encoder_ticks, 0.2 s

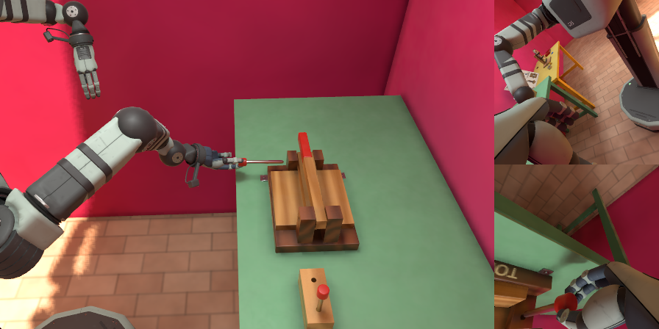R joints 107 -2 34 80 51 35 -122, 662 -162 72, 75 -66 0, 39 44 -81, 16, tips 13 24 105, 21 53 105, 5 52 105, -8 36 47. L joints 141 26 -4 81 -49 -78 -80, 462 262 217, -6 3 -100, 37 93 0, 73, tips 12 4 105, 18 -82 106, 3 -82 106, -11 -83 102. Torso joints 731. Base. Camera 80 -795 892, 50 52 -70, 71 -70 -1
3262,2020,2437,2960,2626,2444,663,16,13,24,105,21,53,105,5,52,105,-8,36,47,3649,2344,2007,2968,1493,1159,1136,73,12,4,105,18,-82,106,3,-82,106,-11,-83,102,731,0,0,2048

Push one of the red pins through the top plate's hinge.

3256,2031,2435,2958,2609,2463,638,1,15,41,99,18,44,102,5,44,102,-8,35,47,3649,2344,2006,2968,1493,1160,1136,73,12,4,105,18,-82,106,3,-82,106,-11,-82,102,731,0,0,2048
